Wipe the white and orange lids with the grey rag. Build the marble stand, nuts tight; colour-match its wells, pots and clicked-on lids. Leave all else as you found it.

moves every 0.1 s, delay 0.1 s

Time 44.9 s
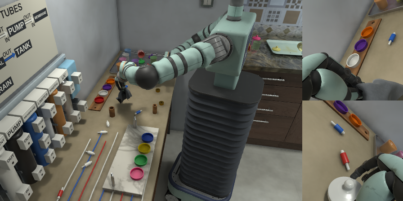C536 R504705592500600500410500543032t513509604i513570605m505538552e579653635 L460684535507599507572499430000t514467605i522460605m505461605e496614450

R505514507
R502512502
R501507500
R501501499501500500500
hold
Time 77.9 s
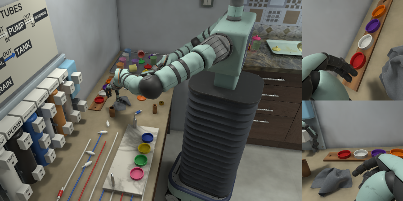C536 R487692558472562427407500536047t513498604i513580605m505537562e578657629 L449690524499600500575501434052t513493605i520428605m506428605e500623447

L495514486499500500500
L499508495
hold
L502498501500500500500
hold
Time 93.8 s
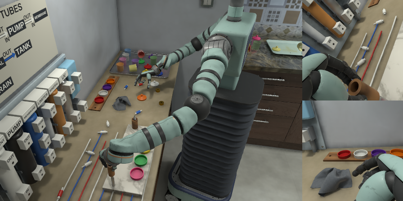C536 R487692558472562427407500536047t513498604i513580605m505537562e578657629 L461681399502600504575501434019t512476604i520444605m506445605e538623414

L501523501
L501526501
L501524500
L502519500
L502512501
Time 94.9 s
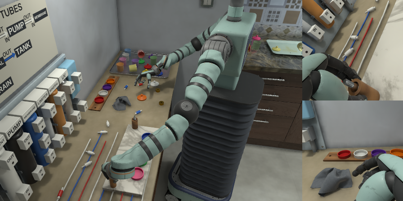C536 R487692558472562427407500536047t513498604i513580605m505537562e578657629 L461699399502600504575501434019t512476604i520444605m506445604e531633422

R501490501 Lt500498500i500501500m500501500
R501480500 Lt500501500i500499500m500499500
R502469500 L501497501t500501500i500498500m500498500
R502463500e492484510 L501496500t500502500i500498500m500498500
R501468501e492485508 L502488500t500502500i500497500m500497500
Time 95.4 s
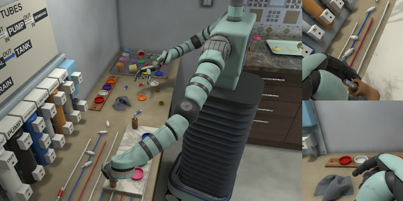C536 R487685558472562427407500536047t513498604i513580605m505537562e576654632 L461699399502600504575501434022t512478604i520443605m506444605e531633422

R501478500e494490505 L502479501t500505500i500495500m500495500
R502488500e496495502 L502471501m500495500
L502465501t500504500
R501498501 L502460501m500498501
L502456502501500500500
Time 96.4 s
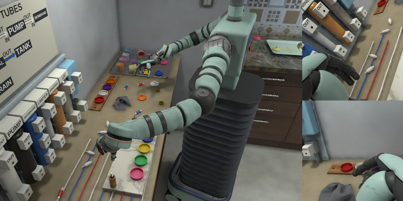C536 R487675558472562427407500536047t513498604i513580605m505537562e574649635 L461664399502600504575501434034t513484604i520437605m506437605e540615412

L502495500
hold
hold
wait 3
L503498501
hold
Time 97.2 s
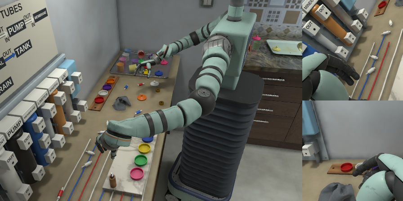C536 R487675558472562427407500536047t513498604i513580605m505537562e574649635 L461662399502600504575502434034t513484604i520437605m506437605e541615412

hold
hold
R501501500e503510495 L501501501e499507501
R501508500e509529487 L501507501e498519503
R501516501e513544482 L501515501e497530504
R501522501e513549480 L501522501e497534504
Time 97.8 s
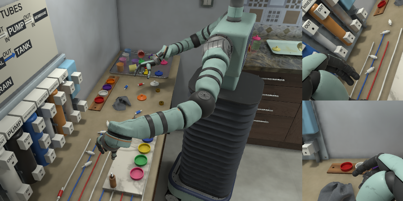C536 R487676558472562427407500536047t513498604i513580605m505537562e576655632 L461663399502600504575501434034t513484604i520437605m506437605e541619412

R501525500e512548479 L501524500e497534504
R501522500e509542481 L501521500e497530503
R502518500e507538483 L502518501e498527503
R502514500e506536483 L502514501e498524502
R502508501e504531482 L502507501e498519501
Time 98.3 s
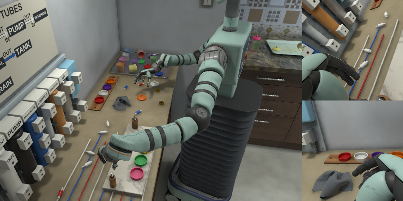C536 R487689558472562426407500536047t513498604i513580605m505537562e582679622 L461676399502600505575502434034t513484604i520437605m506437605e540637414

R501500501e503518485 Le499510501
R501497500e501504492
Re501499498
hold
hold
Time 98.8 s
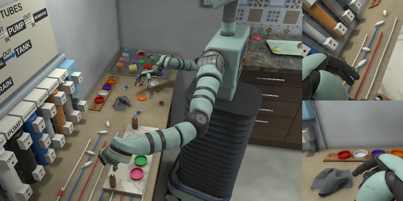C536 R487692558472562427407500536047t513498604i513580605m505537562e583688617 L461679399502600505575502434034t513484604i520437605m506437605e539641414

L499500510500499500500t500505500i500495500m500495500
L497501522500498500500t500511500i500489500m500489500
L495502535499497500500t500516500i500484500m500485500
L493504545499496500500t500515500i500485500m500486500
L491504550500495501500
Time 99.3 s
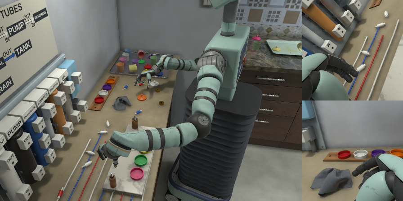C536 R487692558472562427407500536047t513498604i513580605m505537562e583688617 L459680408502600504577501436053t513493604i520428606m506428605e543644414

L491504552501495501500
L491504553501495500500
L490505552500496500500
L490505552500496501500
L490504553500495501500
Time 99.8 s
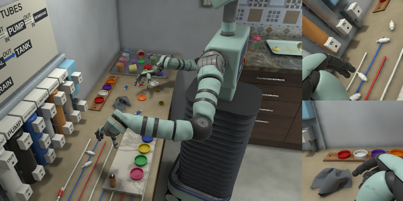C536 R487692558472562427407500536047t513498604i513580605m505537562e583688617 L453684436502600503582500443072t513503604i520418606m506419605e543647415

L491504553500495500500e481505509
L491504553501495500500e478506511
L490504553501495501500e476505513
L490504552500496501500e473507516
L490504552500496500500e472510520
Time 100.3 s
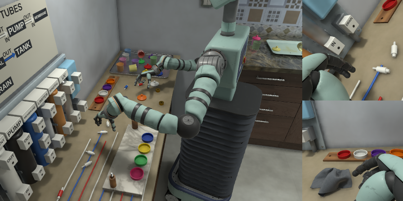C536 R487692558472562427407500536047t513498604i513580605m505537562e584688617 L447687465501600502587500451072t513503604i520418606m506419605e532648420

L490505552500495500500e471514524
L490504553500495501500e471516529
L491504553500495501500e472518532
L491503552500496501500e473517536
L491504552500496500500e474517540
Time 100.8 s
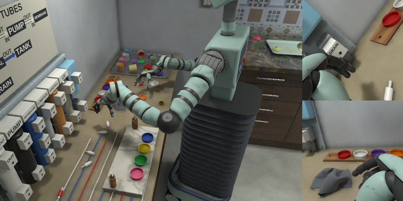C536 R487692558472562427407500536047t513498604i513580605m505537562e584688617 L441691494501600502591500460072t513503604i520418606m506419605e516655434

L490504552500495500500
L491504552500495501500
L491504552500496501500
L491504551500496501500
L491504551500495501500
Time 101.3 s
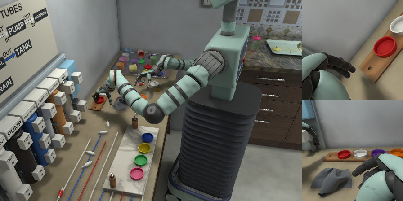C536 R487692558472562427407500536047t513498604i513580605m505537562e584688617 L435694523501600501595499468072t513503604i520418606m506419605e503663458

L491504552500495501500
L491505551499495501500
L491506551499496500500
L491508549500496500500
L492511544500496501500
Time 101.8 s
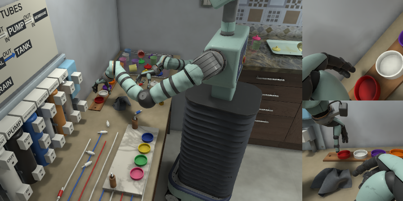C536 R487692558472562427407500536047t513498604i513580605m505537562e584688616 L429697552501600500597499476072t513503604i520418606m506419605e496662487

L495513530500497501500
L498513516
L499508505501499501500
hold
hold
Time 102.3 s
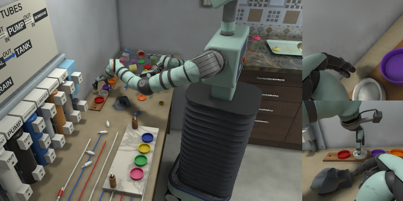C536 R487692558472562426407500536047t513498604i513580605m505537562e584688617 L426704567500600500598500481072t513503604i520418606m506419605e496659504

L501499499
L502500500
L502503500
L502507499
L502510498
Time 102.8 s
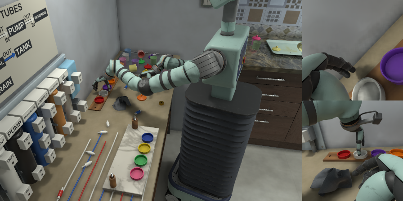C536 R487692558472562426407500536047t513498604i513580605m505537562e584688617 L426705566500600500598500481072t513503604i520418606m506419605e496659504

L502510499
L502508500
L502505500
hold
L501499499
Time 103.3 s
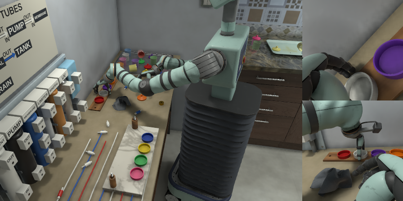C536 R487692558472562426407500536047t513498604i513580605m505537562e584688617 L426710566500600500598500481072t513503604i520418606m506419605e497661504

L501499499
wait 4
L501498499
hold
hold
hold
Lt500494500i500504500m500506500
L501497500t500488500i500510500m500512500
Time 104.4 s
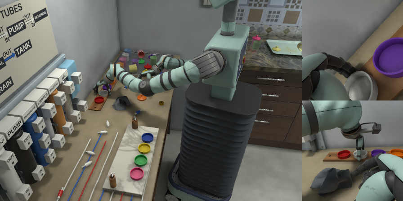C536 R487692558472562426407500536047t513498604i513580605m505537562e584688617 L426711566500600500598500481072t513503604i520418606m506419605e497661504

Lt500487500i500511500m500512500
Lt500490500i500510500m500505500
Li499500500m499504500
L502499499500500499500t501476497i499508500m499511498
Lt503460490i498517498m499519495
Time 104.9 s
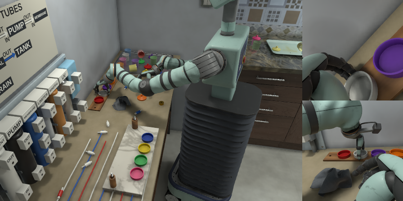C536 R487692558472562426407500536047t513498604i513580605m505537562e584688617 L426710566500600500598500481055t513495604i520428606m506427605e497661504

Lt504457487i498521497m500522494
L501499500t504456485i498524496m500525493
Li498524496
hold
Lt503460488i498521497m500523495
Lt502465491i498517498m500520496
Lt501471494i499514499m500517497
Lt501476496i499511499m500514498
Lt500479497i499510499m500513498
L501498499t500482498m500511499
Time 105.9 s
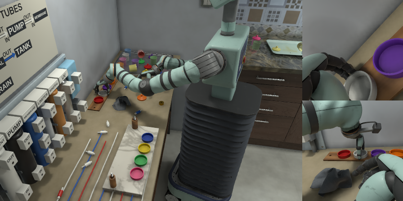C536 R487692558472562426407500536047t513498604i513580605m505537562e584688617 L426710566500600500598500481052t513492605i521428606m505428605e497661504

L501495499503500499500t501478496i498511499m500513498
L501491499505500499500t502468493i498515499m500518497
L502487499504500500500t503458487i498521497m499523494
L502484499t504455485i498522496m499524493
L501483500t504454484i498523496m499525493
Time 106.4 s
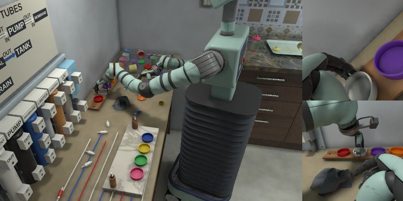C536 R487692558472562426407500536047t513498604i513580605m505537562e584688617 L426707566501600505598500481051t512492604i520429605m505428605e497661502

L501486501t504456485m500524493
L501491500t503460488i498520497m500522495
Lt502466492i498516498m501519496
Lt502473495i498513499m501516497
Lt501478496i498510499m501513498
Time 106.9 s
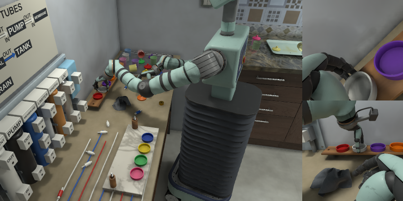C536 R487692558472562426407500536047t513498604i513580605m505537562e584688617 L426703566501600505598500481051t512492605i521429605m505428605e496660501

R501497500 L503496500t501482498i498507500m500511499
R501490500 L508490500i499508500
R502481500 L514483499t502474496i499512499m500514498
R502469500 L523474497t503463491i498518497m500520495e500504487
R501459499 L529468493t504455485i498522496m499524493
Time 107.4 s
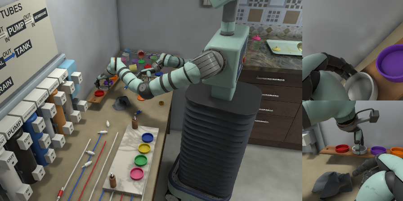C536 R487687558472562426407500536047t513498604i513580605m505537562e582687617 L430698566501600505598500481052t512493604i521429606m505428605e496661499

R501455499e479486505 L530468482t504454484i498523496
R501458500e478483510 L527473469i498522496
R501467500e483485509 L523480459t504457487i497521497m500523494
R501477500 L518487453t504462490i498517498m500520495
R501488499 L514492451t503469493i498514498m501517496
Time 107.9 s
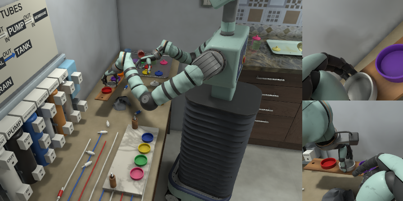C536 R487666558472562427407500536047t513498604i513580605m505537562e572680620 L444685551500600506598501481051t512492605i520429606m505429605e499667484

L512494450t502476496i499510499m501514498
R502498500 L512494449t501480497i498508499m501511498
L512495449t501483498i499507499m500510498
L511495449t501480497i498509499m500511498
L511495450500499499500t502473495i498513499m500515497
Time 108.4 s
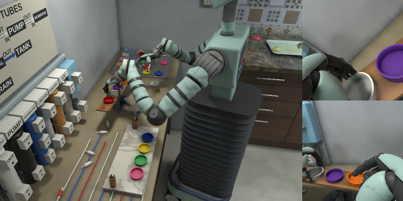C536 R487665558472562427407500536047t513498604i513580605m505537562e571679620 L450682523500600506598501481052t512493604i520429605m505428605e507669459

L512495450t503462491i498518498m500520496
L512495449t504458487i498521497m500522494
L512495449t504457487m500523494
L511494450t504458487i498520497m500522494e531492467
L511494450t503460489i498519498m500521495e533494472
